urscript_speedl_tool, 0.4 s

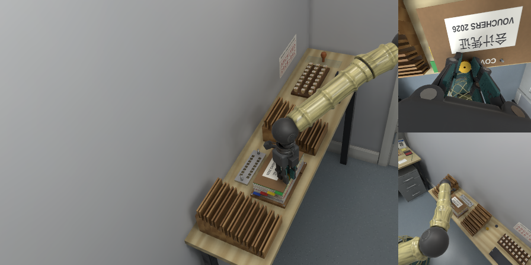R 121 1212 957, 0 100 0, 82 0 58, 22. Base. Camera 1317, -12 70 71, 99 17 0

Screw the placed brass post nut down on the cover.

speedl(in_tool([0.000, 0.000, 0.003, 0.00, 0.01, 2.03]), a=5)
rq_move(226)
set_base([0.000, 0.000, 0.000])
